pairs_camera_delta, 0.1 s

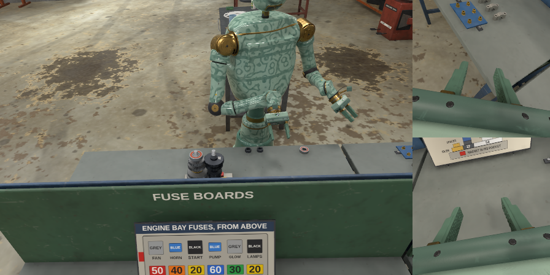R 360 -3 1429, 13 94 -30, -99 12 -5, 67. L 780 -107 1563, 64 76 -11, -66 46 -60, 45. Base. Camera 1018, -5 -80 -60

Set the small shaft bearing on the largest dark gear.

R: position x=+47 y=+5 z=+25 rotation rx=+0.0 ry=-4.6 rz=-3.9 | L: position x=+0 y=+0 z=+0 | base forward=+0 left=+0 turn_left=+0.0
